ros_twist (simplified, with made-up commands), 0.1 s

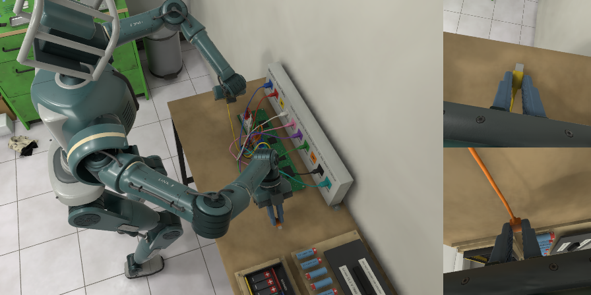R 472 -416 43, 2 -57 -82, 100 4 0, 15. L 495 124 42, 4 57 -82, 100 -7 0, 15. Base. Camera 158 -799 1112, 19 53 -82, 94 -33 0

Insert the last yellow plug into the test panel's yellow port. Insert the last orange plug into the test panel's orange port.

right_twist: {linear: {x: 0.014, y: 0.018, z: 0.143}, angular: {x: 0.00, y: -0.01, z: 0.66}}
right_gripper: {position: 0.000}
left_twist: {linear: {x: 0.006, y: -0.013, z: 0.137}, angular: {x: -0.01, y: 0.00, z: -0.67}}
left_gripper: {position: 0.000}
cmd_vel: {linear: {x: 0.000, y: 0.000}, angular: {z: 0.00}}
